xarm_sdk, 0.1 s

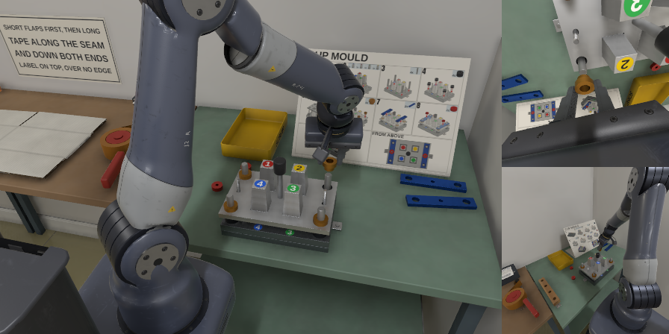R 433 -248 150, 36 4 -93, -13 99 0, 31. Base. Camera -297 -297 681, 76 24 -61, 27 -96 -5
arm.set_servo_cartesian([432.7, -248.0, 149.7, -179.9, 21.0, -172.5])
arm.set_gripper_position(238)
base.move(0.0, 0.0, 0.0)

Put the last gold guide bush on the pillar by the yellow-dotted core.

arm.set_servo_cartesian([432.7, -247.7, 147.5, -179.8, 21.1, -172.4])
arm.set_gripper_position(0)
